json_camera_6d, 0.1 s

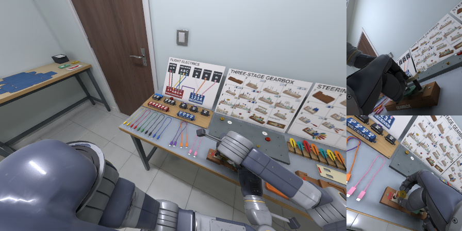R 212 158 536, 0 71 71, 52 -60 61, 18, tips 14 31 124, 23 64 125, 6 63 125, -10 42 56, -22 42 51. L 306 206 508, 10 -21 97, -5 98 21, 0, tips 21 -44 80, 17 -51 125, 6 -43 74, -10 -40 66, -22 -38 60. Base. Camera 573, 0 -71 -70
{"right": {"position": [0.212, 0.158, 0.536], "rotation": [-0.856, -0.367, 0.363, 0.516, -0.604, 0.607], "gripper": 0.018, "thumb": [0.014, 0.031, 0.124], "index": [0.023, 0.064, 0.125], "middle": [0.006, 0.063, 0.125], "ring": [-0.010, 0.042, 0.056], "little": [-0.022, 0.042, 0.051]}, "left": {"position": [0.306, 0.206, 0.508], "rotation": [0.993, 0.075, -0.087, -0.055, 0.975, 0.213], "gripper": 0.000, "thumb": [0.021, -0.044, 0.080], "index": [0.017, -0.051, 0.125], "middle": [0.006, -0.043, 0.074], "ring": [-0.010, -0.040, 0.066], "little": [-0.022, -0.038, 0.060]}, "base": [0.000, 0.000, 0.000]}

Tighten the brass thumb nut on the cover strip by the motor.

{"right": {"position": [0.213, 0.158, 0.536], "rotation": [-0.861, -0.354, 0.366, 0.509, -0.604, 0.613], "gripper": 0.003, "thumb": [0.017, 0.041, 0.121], "index": [0.023, 0.060, 0.124], "middle": [0.006, 0.059, 0.124], "ring": [-0.010, 0.043, 0.056], "little": [-0.021, 0.042, 0.051]}, "left": {"position": [0.305, 0.209, 0.513], "rotation": [0.993, 0.080, -0.082, -0.061, 0.977, 0.206], "gripper": 0.000, "thumb": [0.021, -0.044, 0.081], "index": [0.017, -0.046, 0.123], "middle": [0.006, -0.043, 0.075], "ring": [-0.010, -0.041, 0.066], "little": [-0.022, -0.039, 0.061]}, "base": [0.000, 0.000, 0.000]}
